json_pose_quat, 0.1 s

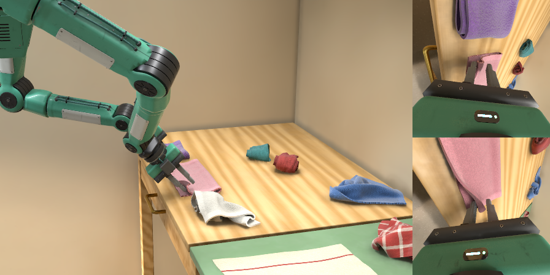R 548 -31 175, 67 -2 -74, 74 0 67, 23. L 540 197 175, 67 0 -74, 74 1 67, 24. Base. Camera 168 -1676 846, 25 92 -30, 97 -26 0
{"right": {"position": [0.548, -0.031, 0.175], "rotation": [0.259, 0.661, 0.660, 0.247], "gripper": 0.023}, "left": {"position": [0.540, 0.197, 0.175], "rotation": [0.254, 0.656, 0.664, 0.253], "gripper": 0.024}, "base": [0.000, 0.000, 0.000]}

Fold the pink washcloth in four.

{"right": {"position": [0.549, -0.031, 0.177], "rotation": [0.258, 0.661, 0.660, 0.247], "gripper": 0.031}, "left": {"position": [0.540, 0.197, 0.177], "rotation": [0.254, 0.656, 0.665, 0.252], "gripper": 0.031}}
